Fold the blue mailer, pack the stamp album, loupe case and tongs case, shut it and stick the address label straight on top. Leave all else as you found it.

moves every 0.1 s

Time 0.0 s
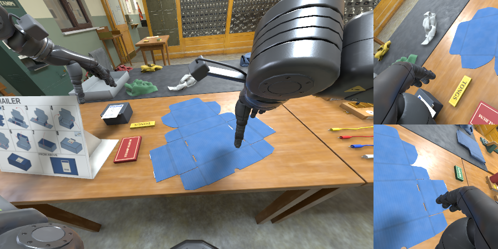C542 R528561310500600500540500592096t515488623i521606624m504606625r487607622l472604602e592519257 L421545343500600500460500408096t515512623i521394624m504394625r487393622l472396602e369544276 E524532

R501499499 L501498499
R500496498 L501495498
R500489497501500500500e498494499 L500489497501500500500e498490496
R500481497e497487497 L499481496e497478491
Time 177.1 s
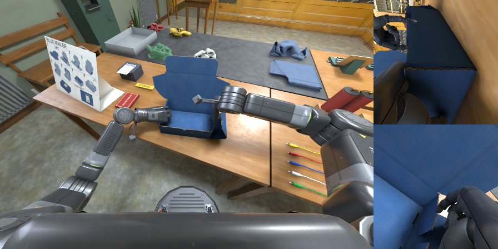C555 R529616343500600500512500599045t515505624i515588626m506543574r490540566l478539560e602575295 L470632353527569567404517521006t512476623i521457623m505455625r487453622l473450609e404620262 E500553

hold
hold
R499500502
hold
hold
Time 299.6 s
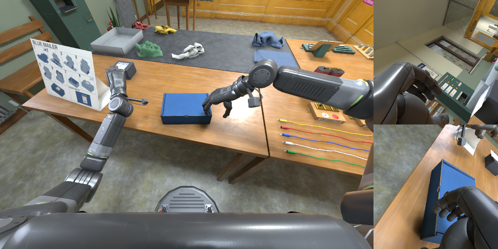C555 R528606335503600499403503525059t515510624i521584626m504584625r488584622l473586609e614552287 L410599389448544574489582444030t515476624i521431625m504431625r488430622l472428609e407619267 E500553

hold
hold
hold
B507500500
B521500500
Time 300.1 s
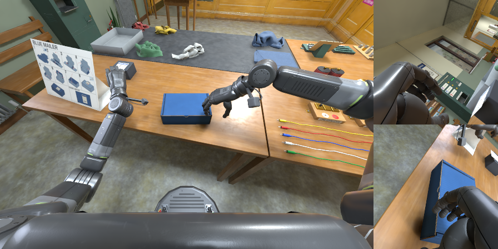C555 R528606335503600499403503525059t515510624i521584626m504584625r488584622l473586609e614552288 L410598389448544574489582444030t515476624i521431625m504431625r488430622l472428609e407619268 E500553

B535500500
B544500500
B546500500
B543500500
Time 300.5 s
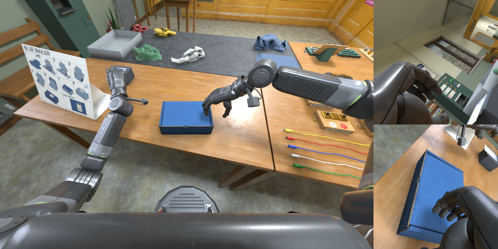C555 R528606335503600498403503525059t515510624i521584626m504584625r488584622l473586609e613552287 L410599389449544574489582443030t515476624i521431625m504431625r488430622l472428609e408619267 E500553

B532500500
B517500500
hold
hold
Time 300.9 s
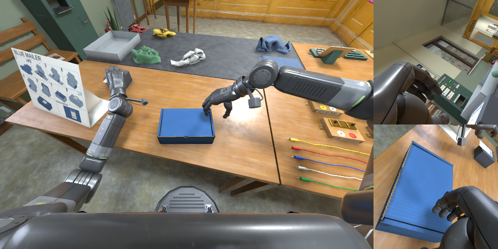C556 R528606333503600498403503525059t515510624i521584626m504584625r488584622l473586609e614552285 L410599387448544574489582443030t515476624i521431625m504431625r488430622l472428609e407619265 E500553

hold
hold
hold
hold
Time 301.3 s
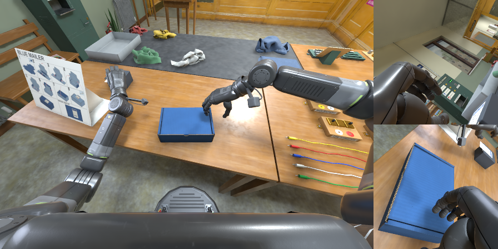C555 R528606335503600499403503525059t515510624i521584626m504584625r488584622l473586609e614552288 L410599389448544574489582444030t515476624i521431625m504431625r488430622l472428609e407619267 E500553

hold
hold
hold
hold
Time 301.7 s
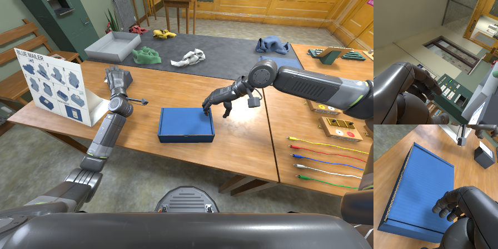C555 R528606335503600499403503525059t515510624i521584626m504584625r488584622l473586609e614552287 L410599389448544574489582444030t515476624i521431625m504431625r488430622l472428609e407619267 E500553

hold
R500504499 L493500503
R500509498 L484502506
R501516498 L470506511
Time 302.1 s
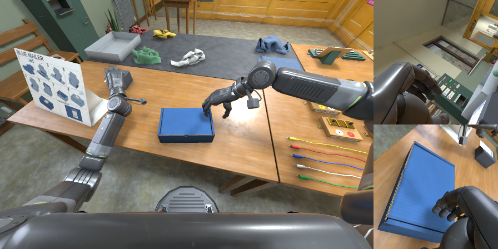C555 R528608335503600499403503525059t515510624i521584626m504584625r488584622l473586609e614553287 L407600390448544574489582443030t515476624i521431625m504431625r488430622l472428609e406618268 E500553

R501520498 L459509516
R501520498 L452516517
R500518499 L450523515e496495506
R500512499 L458530509e504500504
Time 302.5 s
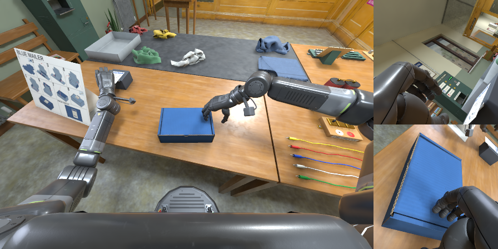C555 R528616335503600499403503525059t515510624i521584626m504584625r488584622l473586609e614557287 L389606397448544574489582443030t515476624i521431625m504431625r488430622l472428609e404616270 E500553

R500507499 L468532505e512504504
R501504498 L482530502e513505503
R501504498500500499500 L492522501
L498510500
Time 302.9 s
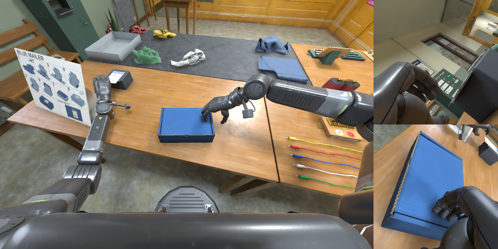C555 R528617335502600500403502526058t515510624i521583625m504583625r488584622l473586609e614557287 L380618399449544574489582443030t515476624i521431625m504431625r488430622l472428609e408617271 E500553

hold
hold
Ri501500500
Rm500502501
L500499504
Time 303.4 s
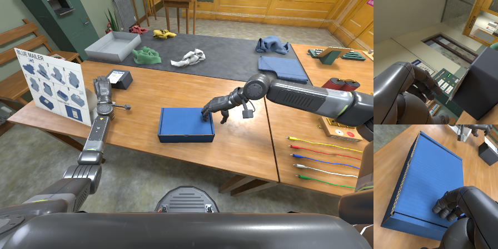C555 R528617335502600500403502526058t515510624i521583625m504583625r488584622l473586609e614557287 L380619399449544574489582444030t515476624i521431625m504431625r488430622l472428609e408617271 E500553

L501500511
L502501518
L504501523
Rm499503502 L504500523
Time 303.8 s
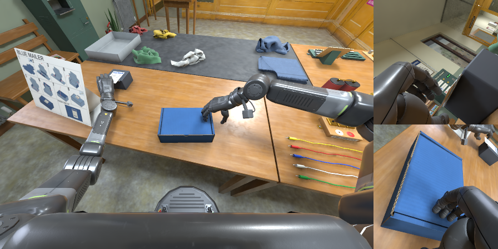C555 R528617335502600500403502526058t515510624i521583625m504583625r488584622l473586609e614557287 L381620407448544574489582444030t515476624i521431625m504431625r488430622l472428609e408613278 E500553

L504499518
L502499510
hold
Rm500504502
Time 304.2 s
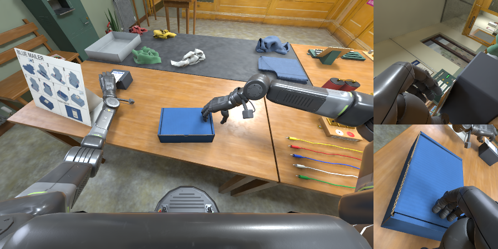C555 R528617335502600500403502525058t515510624i521583625m504582625r488584622l473586609e614557287 L382620410449544574489582444030t515476624i521431625m504431625r488430622l472428609e409608284 E500553

Ri499500500
hold
Lt500498500i500502500m500503500r500503500l500503500
Rm500505502 Lt500496500i500505500m500505500r500505500l500505500
Lt500496500r500505500l500505500
Lt500496500i500505500m500505500r500505500l500505500
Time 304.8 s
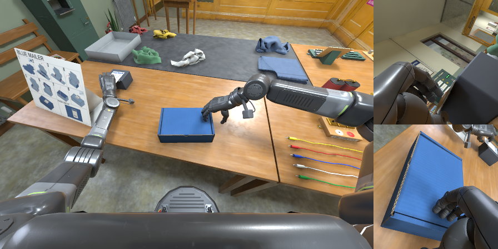C555 R528617335502600500403502525058t515510624i521584625m504583625r488584622l473586609e614557287 L382620410449544574489582444022t515472624i521435625m504436625r488435622l472433609e409608284 E500553

Lt500496500i500505500m500505500r500505500l500505500
Lt500496500i500505500m500505500r500505500l500505500
Rm500505502 Lt500496500i500505500m500505500r500505500l500505500
Rm500506502 Lt500496500i500505500m500505500r500505500l500505500
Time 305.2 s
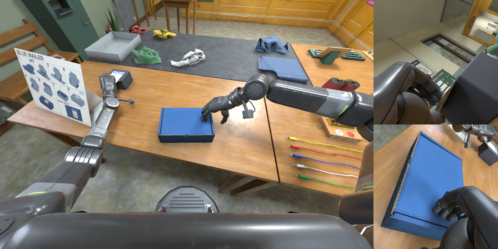C555 R528617335502600500403502525058t515510624i521584625m504583625r488584622l473586609e614557287 L382620410448544574489582444011t516467624i521441626m504442625r488441622l472440609e409608284 E500553

Lt499496500i500505500m500505500r500505500l500506500
Lt499496500i500501500m500505500r500505500l500506500
Lt500496500m500505500r500505500l500505500
R501504499m500506501 Lt500495500
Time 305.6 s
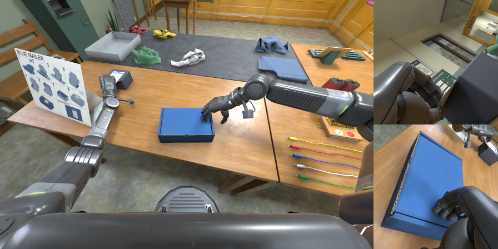C555 R528617335502600500403502525058t515510624i521584625m504583625r488584622l473586609e614557287 L381620410448544574489582444003t515464625i521442626m504448625r488448622l472447609e408609284 E500553

Lt500495500
Lt500494500
Lt501497499i500503499r500503500l500503500
Lt501493497i499506498m500503498
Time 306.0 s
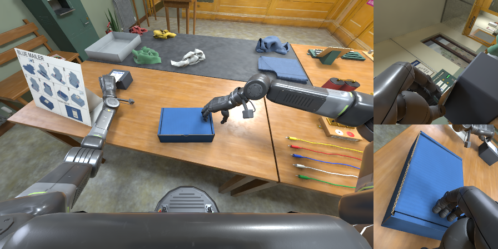C555 R528617335502600500403502525059t515510624i521584625m504584625r488584622l473586609e614557287 L381620410448544574489582444001t514461625i521442626m504448626r488450622l472449609e408609284 E500553

Lt502490496i499508498m500504498
Lt502488496i499507498
Lt502489496m501504498
hold
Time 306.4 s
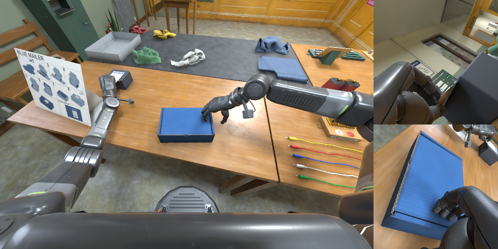C555 R528617335502600500403502525059t515510624i521583625m504584625r488584622l473586609e614557287 L381619410448544574489582444000t515460624i521443626m504449625r488451622l472450609e408608284 E500553

hold
L501498501t501491497m500505498
Rm499505502 L501494501
L501487502
